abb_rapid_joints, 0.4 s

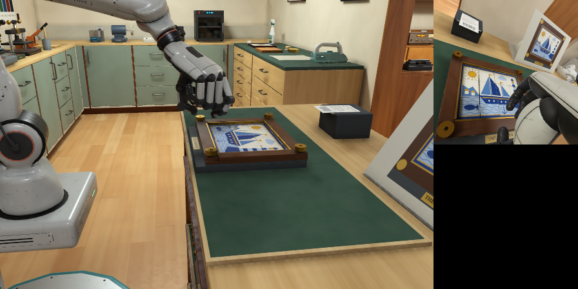R joints -12 -18 122 -49 62 42, 508 20 88, -1 0 -100, 84 -54 -1, 22, tips 23 36 155, 24 97 157, 9 62 105, -14 57 93, -31 56 84. Torso joints 330. Base. Camera 427 -855 346, 12 93 -36, 99 -13 1
MoveAbsJ [-12.5,-18.4,121.9,-48.6,62.5,42.4], vmax, fine, tool0;
g_MoveTo 21.9;
Set_thumb [23.3,36.4,154.9];
Set_index [23.6,97.1,157.0];
Set_middle [9.3,62.2,104.9];
Set_ring [-13.7,56.8,93.3];
Set_little [-30.5,55.9,84.1];
Set_torso [329.9];
Set_base [0.0,0.0,0.0];

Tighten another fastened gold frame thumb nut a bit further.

MoveAbsJ [-1.9,-21.9,124.8,-28.9,49.2,13.7], vmax, fine, tool0;
g_MoveTo 22.1;
Set_thumb [22.8,36.4,154.4];
Set_index [23.5,97.3,157.3];
Set_middle [9.3,62.0,104.3];
Set_ring [-13.7,57.0,92.9];
Set_little [-30.0,56.0,83.8];
Set_base [-0.1,0.0,0.0];
